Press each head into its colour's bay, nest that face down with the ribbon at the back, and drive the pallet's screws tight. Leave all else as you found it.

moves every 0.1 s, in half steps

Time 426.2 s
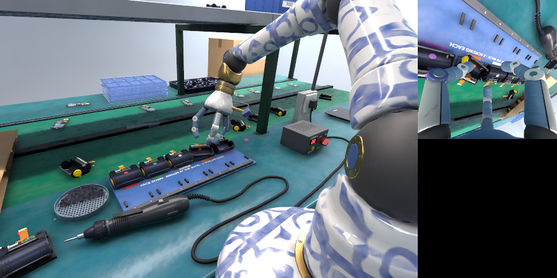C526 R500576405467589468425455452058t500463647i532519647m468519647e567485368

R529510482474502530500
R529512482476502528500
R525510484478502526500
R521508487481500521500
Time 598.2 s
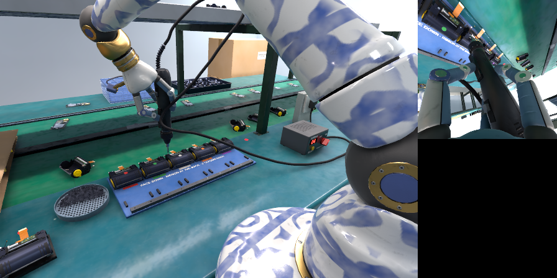C526 R467552402545584529545450574037t500468646i520511648m478510649e504474341

R500508498t500526489i465479474m537481474
R500510500t500528488i462478471m539480471
R500510500m539480470
R500510500
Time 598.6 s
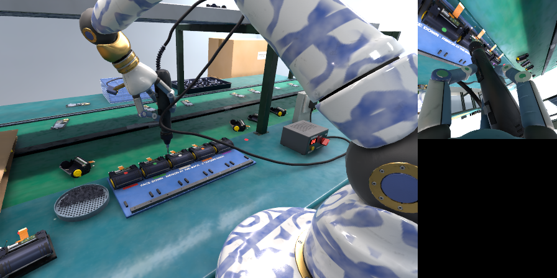C526 R467553401545584529545450574034t500471645i518512647m478509648e504474341

hold
R500508500m539480471
R500508500
hold
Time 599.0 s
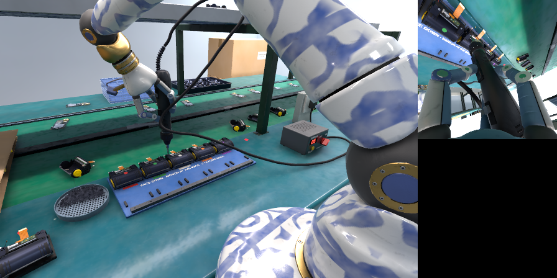C526 R467554401545584529545450574033t500472645i518512647m478510648e504474341

hold
R502508502
R502510502
hold
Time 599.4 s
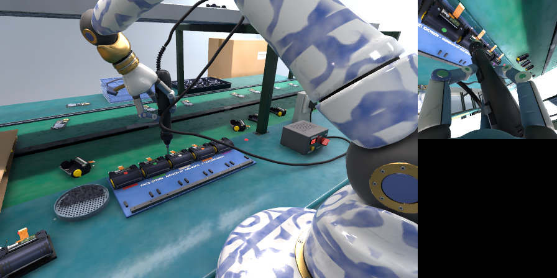C526 R467554401545584529545450574033t500472645i518513647m478510648e504474341

hold
hold
hold
hold
